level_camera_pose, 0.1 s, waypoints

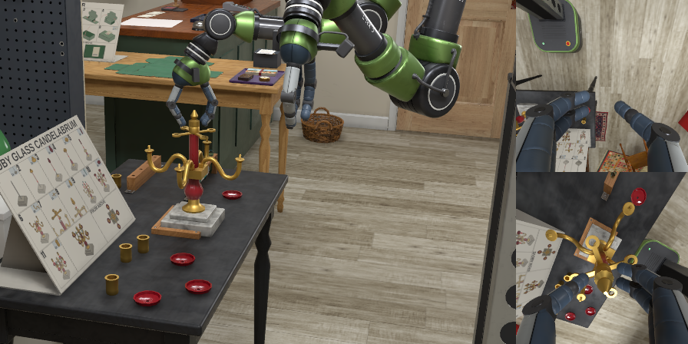R -141 475 1800, 4 100 2, 94 -4 34, 37, tips 0 -27 145, 12 29 146, -12 26 147. L 70 305 1210, -1 100 3, -29 3 -96, 34, tips 0 26 146, 12 -25 146, -12 -25 147. Base. Camera 1491, 1 32 95, 100 -3 0
R465619700504600502594496534037t500500500i500500500m500500500 L518576553499600503471503404034t500500500i500500500m500500500 B500500500

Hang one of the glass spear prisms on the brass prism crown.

R465616700504600502594496535037i500498501 Lm500499500 B500501500
